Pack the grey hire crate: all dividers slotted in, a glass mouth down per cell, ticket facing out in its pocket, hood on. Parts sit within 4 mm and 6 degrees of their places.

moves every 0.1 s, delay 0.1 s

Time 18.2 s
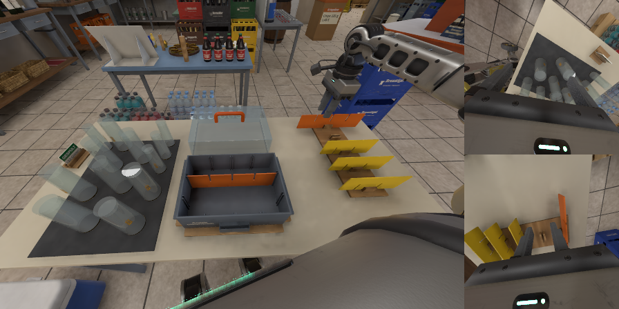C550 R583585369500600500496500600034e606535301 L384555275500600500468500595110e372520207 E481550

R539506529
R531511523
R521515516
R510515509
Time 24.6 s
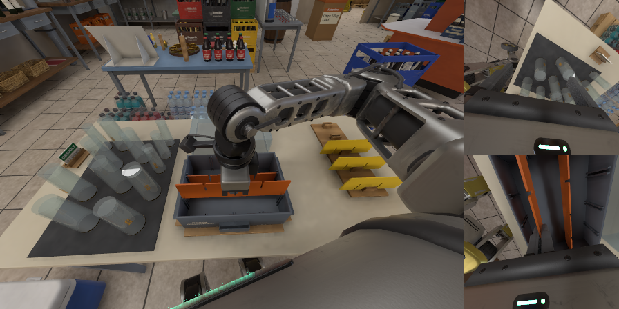C550 R499588294500600500496500600002e565542324 L384555275500600500468500595110e372520207 E481550

R500520500
R500522500
R500522500
R500520500
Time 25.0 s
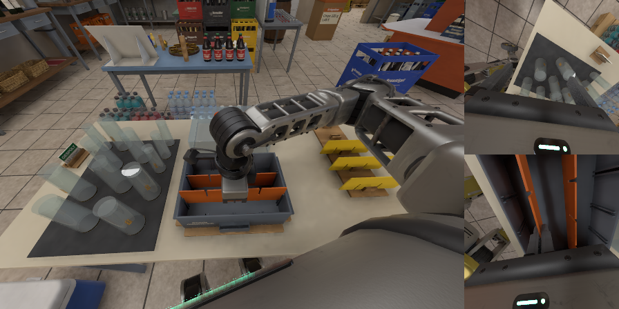C550 R499597294500600501496499600002e565546322 L384555275500600500468500595110e372520207 E481550

R500518500
R500513500
R500509500
R500504500
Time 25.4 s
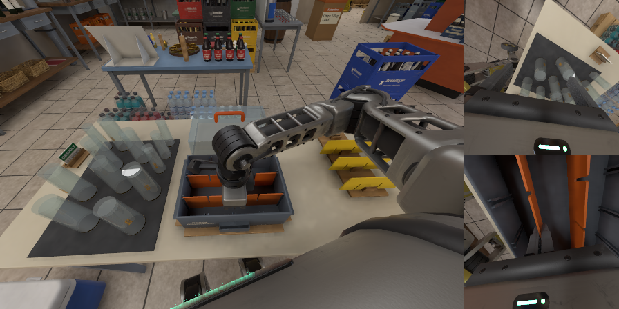C550 R499605294500600500496500600002e566550321 L384555275500600500468500595110e372520207 E481550

hold
hold
R500502500500500500520
hold
hold
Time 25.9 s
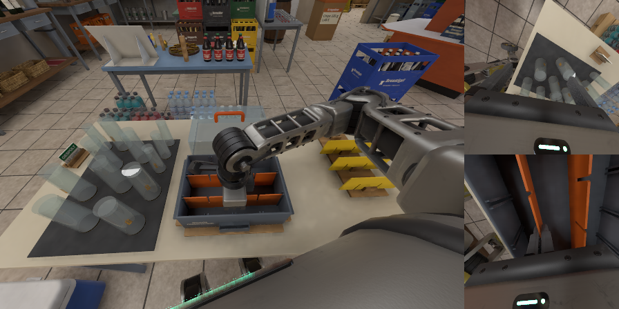C550 R499606294500600501496499600008e566551321 L384555275500600500468500595110e372520207 E481550

hold
R500494500
R500484500
R501470501
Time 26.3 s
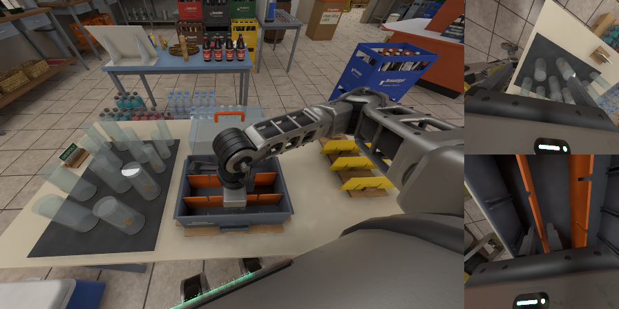C550 R499606294500600500496500600022e566551321 L384555275500600500468500595110e372520207 E481550

R503457502
R511456508
R525466518
R537479526499500500512
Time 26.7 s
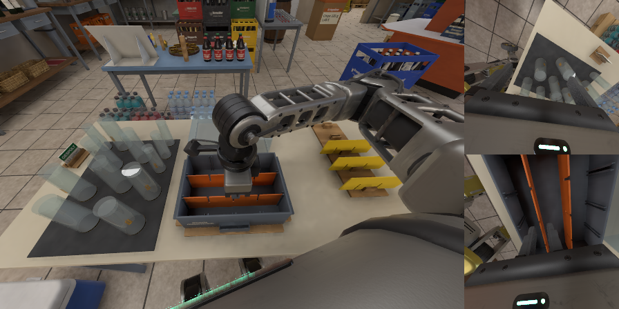C550 R500591295500600501496499600022e568542323 L384555275500600500468500595110e372520207 E481550

R543491529
R545499528
R547501526500500499500
R549500523
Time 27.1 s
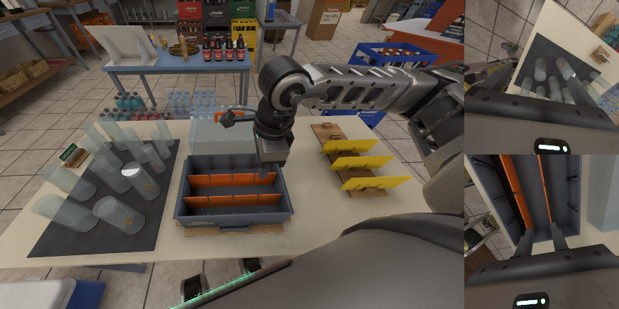C550 R519583308499600500496500600034e591537313 L384555275500600500468500595110e372520207 E481550

R550500521
R551501518
R553501514
R553501510
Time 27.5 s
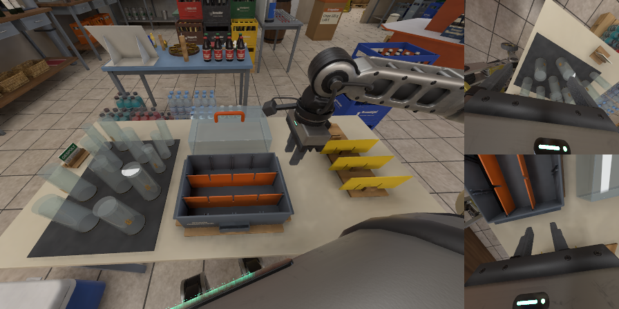C550 R541584317500600500496500600034e610534296 L384555275500600500468500595110e372520207 E481550

R553501505
R554501500
R554502496e516487450
R554502492e511492451
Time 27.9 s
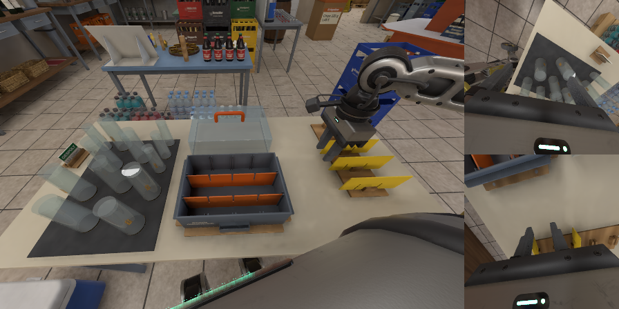C550 R562584320500600500496500600034e621528274 L384555275500600500468500595110e372520207 E481550

R553501489e507492452
R552501486
R551502483
R546505483
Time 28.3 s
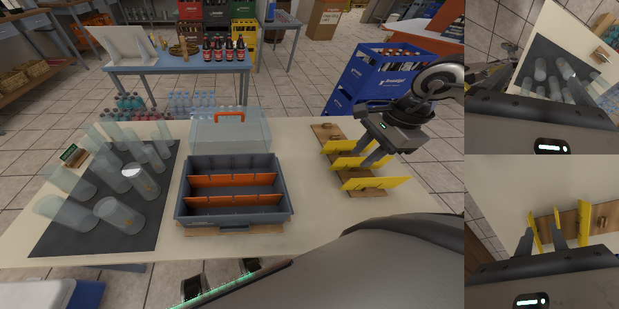C550 R589585315500600500496500600034e625524253 L384555275500600500468500595110e372520207 E481550

R537511486
R525515490
R512515495
R504511499
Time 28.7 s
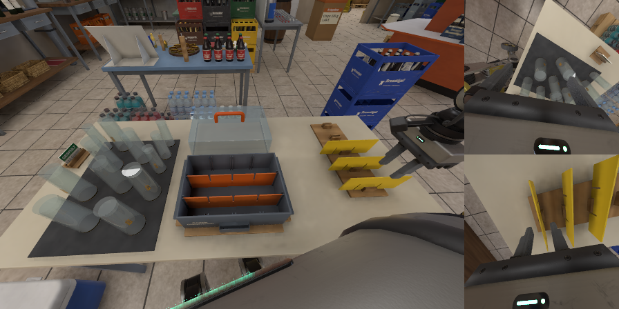C550 R605589309500600500496500600034e624521241 L384555275500600500468500595110e372520207 E481550

R501507500
R500503500
hold
hold
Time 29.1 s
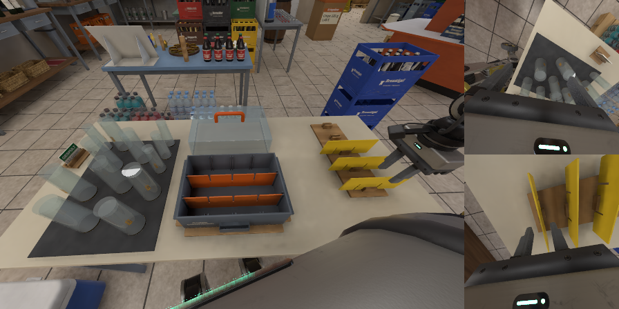C550 R607593308500600500496500600034e624521241 L384555275500600500468500595110e372520207 E481550

R500508500
R500517500e501504503
R500523500e501505507
R499525500e501503509
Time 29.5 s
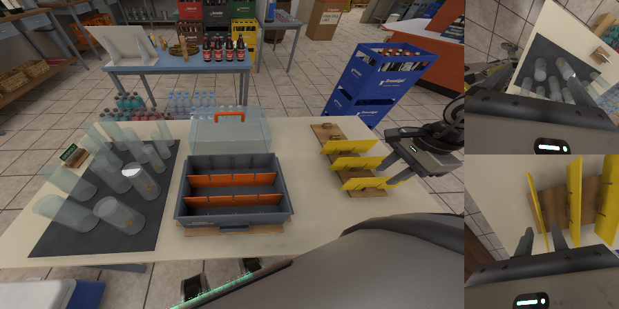C550 R606596308500600500496500600034e624521242 L384555275500600500468500595110e372520207 E481550

R499520500e501502507
R500512500
R500506500
hold
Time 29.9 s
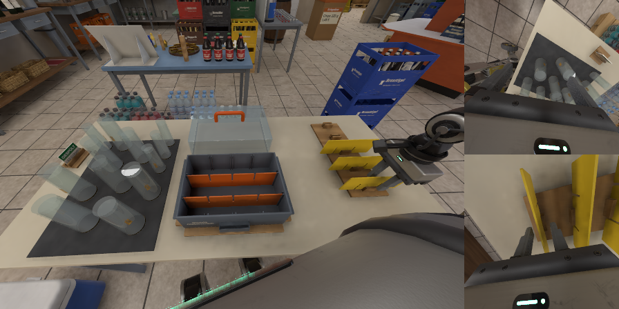C550 R606605309500600500496500600034e624522245 L384555275500600500468500595110e372520207 E481550

hold
R500499500500500500466
hold
hold
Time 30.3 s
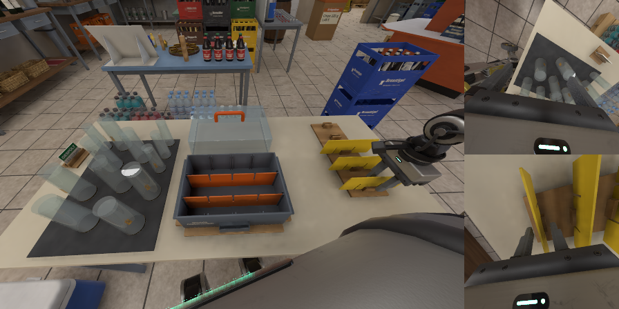C550 R606605309500600500496500600026e624522245 L384555275500600500468500595110e372520207 E481550

hold
R500499500
R500491500
R498481500500499500500
